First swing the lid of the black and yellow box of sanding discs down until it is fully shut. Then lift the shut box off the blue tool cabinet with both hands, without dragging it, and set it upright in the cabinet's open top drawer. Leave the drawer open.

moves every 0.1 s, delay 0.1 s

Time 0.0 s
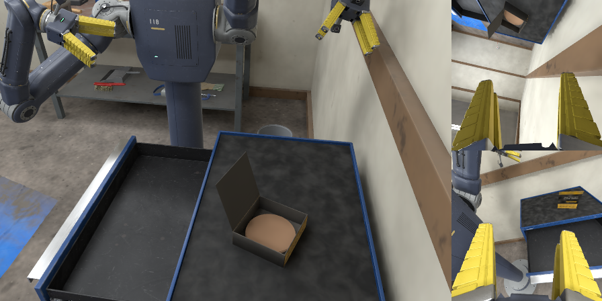C536 R416595510592537489476530408110e328652524 L580583483481549415595531497110e518516509

hold
Le500505494
Le499512486
Le499517481
Le500518481
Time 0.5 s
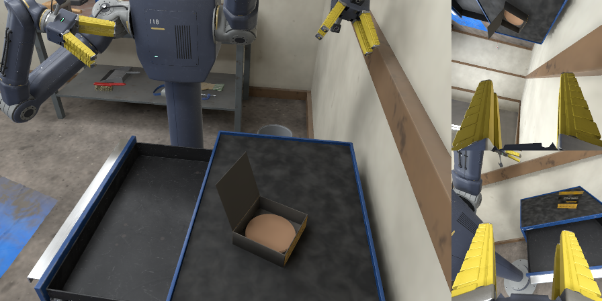C536 R416595510592537489476530408110e328652524 L580583483482549415595531497110e518518506

Le501517482
R500500499500500500460 L500500500500500500460e501516484
R502501496499501501460 L499499499501501496460e495515486
R504503491499503501460 L498498497502501491460
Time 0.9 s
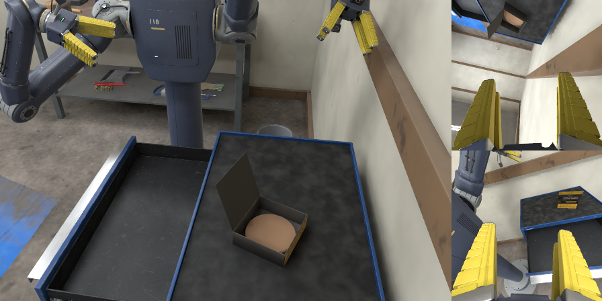C536 R417595509592537489476530408099e328652524 L580583483482550415595530498099e517526498

R508506482498505502460 L497497495505502483460
R512509475497507503460 L496496493508502476460
R514510470496508504460 L497496489509503471460
R515510468496509504460 L498496487510503470460
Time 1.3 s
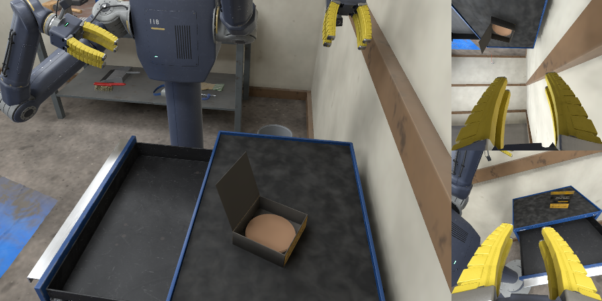C536 R421599501589540480468526409046e328651523 L579582481495560420600503496065e507535491

R516511468496509504461 L501498484510503470460e470559472
R516512468496509504500 L503500480510503471460e476565473
R516511468496509504500 L505503476509503471467e481569476
R517511469496508504500 L506506473508504471500e486571480
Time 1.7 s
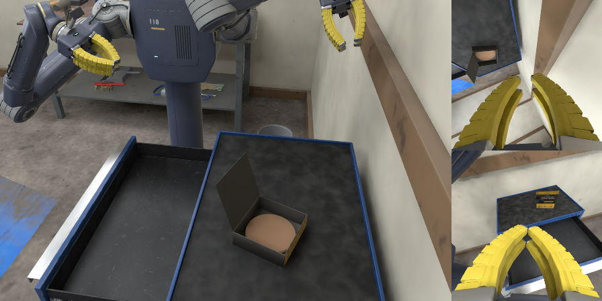C536 R428603487584544467456519412000e331649519 L580581474521568430591461489012e494560479

R518512470496508504500 L507509470508504472500e491574484
R518512470496508504500 L508512467507504474500e496576488
R519512470496507504500 L507515464506505475500e500576493
R519513470496506504500 L506519462505507477500e503575498
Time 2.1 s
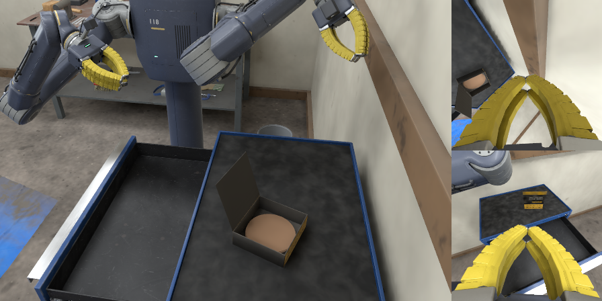C536 R435608475577547457446511417000e336647514 L582585461543564436568430477000e489591472

R520513471497506504500 L503522460504508479500e504571503
R520513472497506504500 L500525460503509482500e504566507
R521513473497506505500 L495528461502511485500e502559510
R521513473497505505500 L491531461502513487500e501552512
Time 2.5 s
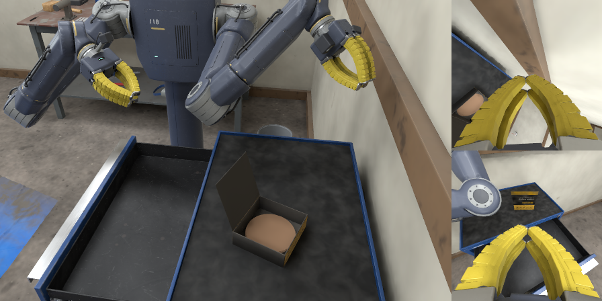C536 R444614462570550449439504421000e343647509 L582594444553554434542416465000e491621473

R523513474497504504500 L486533463502515490500e499544513
R523515474497504504500 L481534464502517493500e497536513
R524515475497503504500 L477535466502518496500e494528512
R524515477498502504500 L474537468502520498500e493521510
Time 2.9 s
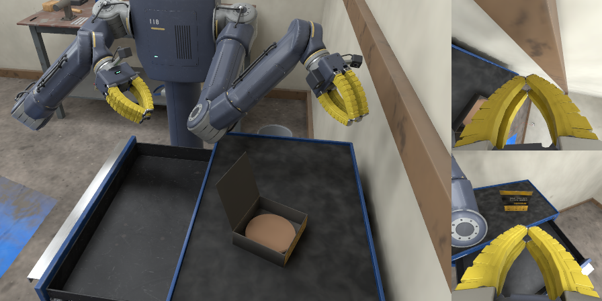C536 R453620451564552443435497424000e352646503 L575608428544550426521414454000e490640478

R525515478498502504500e518494489 L472536471503521500500e493514508
R526516478498501504500e516490489 L470535472504522501500
R526516479498500504500e517491489 L470535473505522501500
R526516480498499504500e516489489 L472533474506522502500
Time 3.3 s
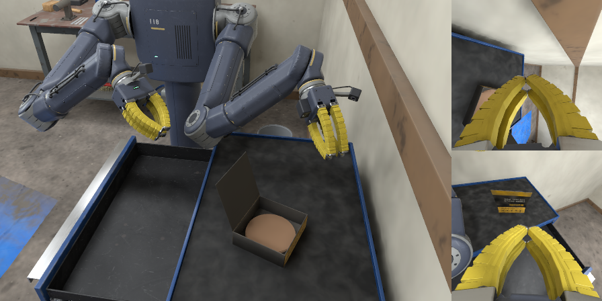C536 R464627442560554441434491425000e360644499 L563624415521554419504416445000e487647482

R528516483498498504500e518491490 L475530474508522502500
R529516484498497504500 L478527474509521502500
R530518486499496504500 L482526474510520501500
R530517487499495503500 L487523474511519500500
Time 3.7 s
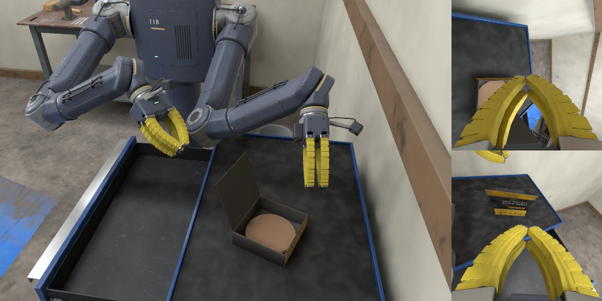C536 R476634434558557442437485423000e368640494 L552637404495564423487424437000e488645481

R530517489499494503500 L492521473513518500500
R530518490499493503500 L496519471514517500500
R530517493499492503500 L499516471515516499500
R528516495499492502500 L501513473514515499500
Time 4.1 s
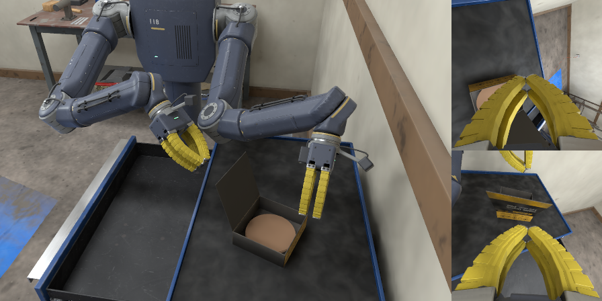C536 R489642429561559447446481418000e379641492 L549647392477578441469437429000e498638476

R522512496500494501500 L503510479511511499500
R515509498500496501500 L503506486507507500500
R507504499 L502502493503503500500
R502501500
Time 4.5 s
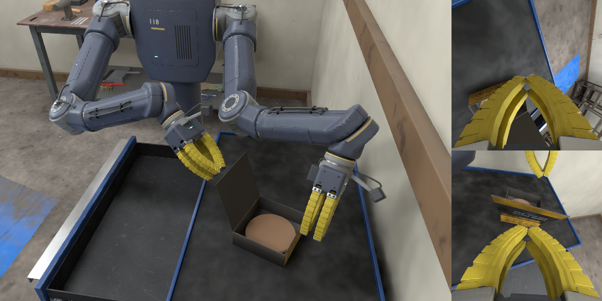C536 R497646428563560451453480414000e387642491 L549651384470586458457449426000e513629471

L501499500500500500500
hold
hold
R503500497
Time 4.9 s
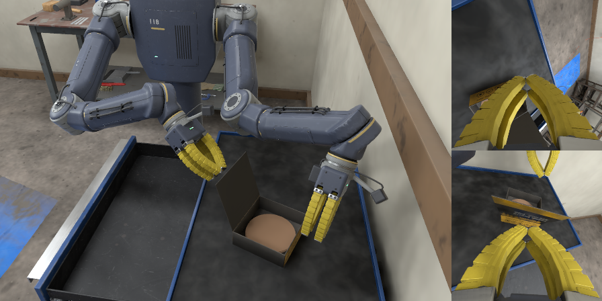C536 R498646428563560451453480414000e387642491 L549651384470586458457449426000e515628471

R506499492500500499500
R513496487499500498500
R519494483499501498500
R526492480499501498500
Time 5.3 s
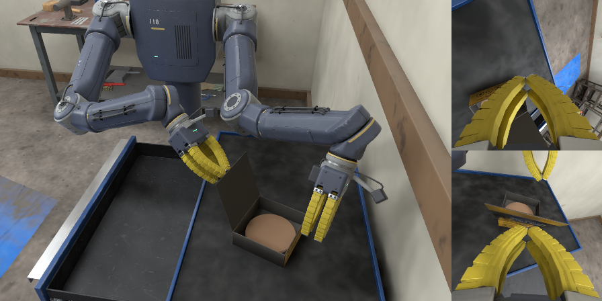C536 R503645423565558451452480414000e393641490 L549651384470586458457449426000e515628471

R531491479
R534493479e536480495
R535497480e534473494
R534504480e534476497
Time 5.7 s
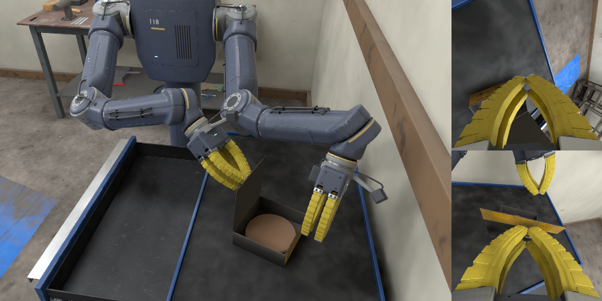C536 R515643415565558451452481414000e405635489 L549651384470586458457449426000e515628471

R532512481e537486501
R526521485e532493504
R520528489e526500505
R511532493
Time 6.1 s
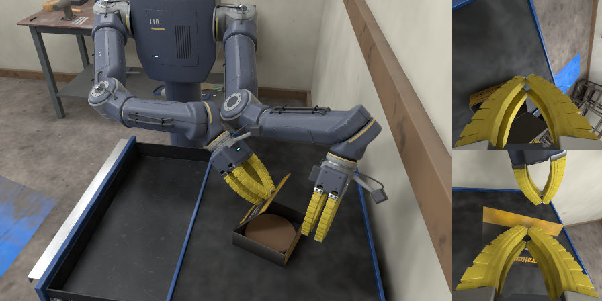C536 R527649408565558451452481414000e419628488 L550651384470586458457449426000e515628471

R504533497
R499527500
R497519501
R498512501
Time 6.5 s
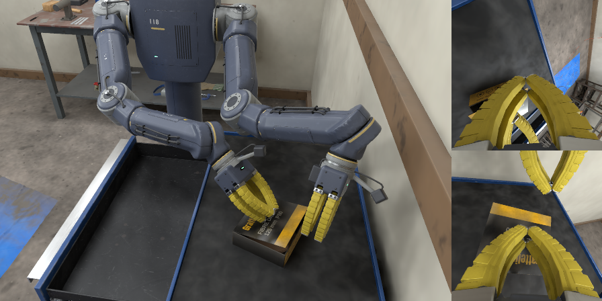C536 R529661407565557450452481415000e424633491 L549651384470586458457449426000e515628471

R499507501
R499504501
hold
hold
R499499501501501501500 L501503500
